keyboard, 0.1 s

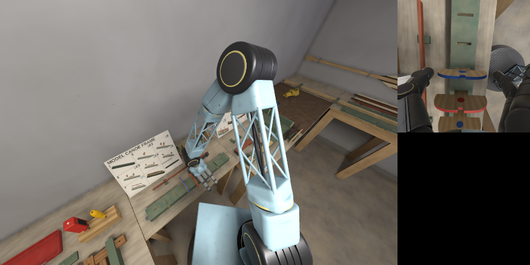R 13 850 404, 20 97 15, 62 0 -78, 130, tips 0 -78 176, 30 125 157, 0 75 178, -30 125 157. Base. Camera 952, 0 74 67, 100 0 0

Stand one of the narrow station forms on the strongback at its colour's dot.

> a4 r20 w5 j1 x1
